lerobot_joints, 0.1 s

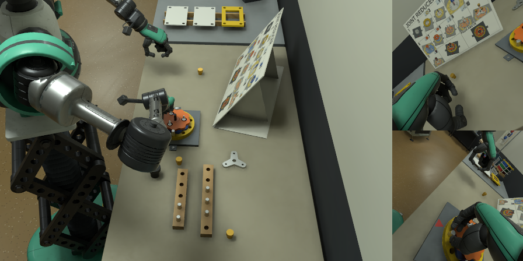R joints 77 50 -112 122 52 -30 17, 323 -31 57, 1 3 -100, 34 94 3, 13, tips 15 33 125, 24 61 126, 6 61 126, -10 42 57, -22 41 51. L joints 89 83 -116 127 43 -36 46, 396 258 100, 1 0 -100, -94 34 -1, 11, tips 17 -28 106, 17 -66 108, 6 -44 74, -10 -40 66, -21 -39 59. Torso joints 362. Base. Camera 141 -1041 1051, 21 67 -72, 95 -30 0
{"right_j1.pos": 77.2, "right_j2.pos": 50.4, "right_j3.pos": -112.0, "right_j4.pos": 122.2, "right_j5.pos": 51.5, "right_j6.pos": -30.2, "right_j7.pos": 16.7, "right_grip.pos": 14, "right_thumb_x.pos": 14.6, "right_thumb_y.pos": 32.6, "right_thumb_z.pos": 124.7, "right_index_x.pos": 24.3, "right_index_y.pos": 60.5, "right_index_z.pos": 126.0, "right_middle_x.pos": 6.5, "right_middle_y.pos": 61.4, "right_middle_z.pos": 125.7, "right_ring_x.pos": -10.0, "right_ring_y.pos": 42.1, "right_ring_z.pos": 56.5, "right_little_x.pos": -21.6, "right_little_y.pos": 41.2, "right_little_z.pos": 51.4, "left_j1.pos": 88.6, "left_j2.pos": 83.2, "left_j3.pos": -116.2, "left_j4.pos": 126.5, "left_j5.pos": 43.3, "left_j6.pos": -36.4, "left_j7.pos": 45.7, "left_grip.pos": 12, "left_thumb_x.pos": 17.1, "left_thumb_y.pos": -28.4, "left_thumb_z.pos": 106.0, "left_index_x.pos": 17.5, "left_index_y.pos": -65.5, "left_index_z.pos": 107.7, "left_middle_x.pos": 6.1, "left_middle_y.pos": -43.5, "left_middle_z.pos": 74.1, "left_ring_x.pos": -9.9, "left_ring_y.pos": -40.3, "left_ring_z.pos": 65.8, "left_little_x.pos": -20.9, "left_little_y.pos": -39.5, "left_little_z.pos": 59.2, "t1.pos": 362.4, "forward.pos": 0.0, "left.pos": 0.0, "turn_left.pos": 0.0}

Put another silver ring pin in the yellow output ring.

{"right_j1.pos": 77.1, "right_j2.pos": 50.4, "right_j3.pos": -112.0, "right_j4.pos": 122.3, "right_j5.pos": 51.4, "right_j6.pos": -30.3, "right_j7.pos": 16.8, "right_grip.pos": 15, "right_thumb_x.pos": 14.7, "right_thumb_y.pos": 32.7, "right_thumb_z.pos": 124.7, "right_index_x.pos": 23.5, "right_index_y.pos": 62.0, "right_index_z.pos": 126.0, "right_middle_x.pos": 6.4, "right_middle_y.pos": 61.3, "right_middle_z.pos": 125.8, "right_ring_x.pos": -10.0, "right_ring_y.pos": 40.1, "right_ring_z.pos": 63.5, "right_little_x.pos": -21.6, "right_little_y.pos": 40.2, "right_little_z.pos": 55.4, "left_j1.pos": 88.6, "left_j2.pos": 83.2, "left_j3.pos": -116.2, "left_j4.pos": 126.5, "left_j5.pos": 43.3, "left_j6.pos": -36.4, "left_j7.pos": 45.7, "left_grip.pos": 12, "left_thumb_x.pos": 18.0, "left_thumb_y.pos": -28.3, "left_thumb_z.pos": 106.3, "left_index_x.pos": 17.5, "left_index_y.pos": -65.8, "left_index_z.pos": 107.5, "left_middle_x.pos": 6.1, "left_middle_y.pos": -43.7, "left_middle_z.pos": 73.6, "left_ring_x.pos": -9.9, "left_ring_y.pos": -40.3, "left_ring_z.pos": 65.6, "left_little_x.pos": -21.1, "left_little_y.pos": -39.1, "left_little_z.pos": 59.2, "t1.pos": 362.4, "forward.pos": 0.0, "left.pos": 0.0, "turn_left.pos": 0.0}
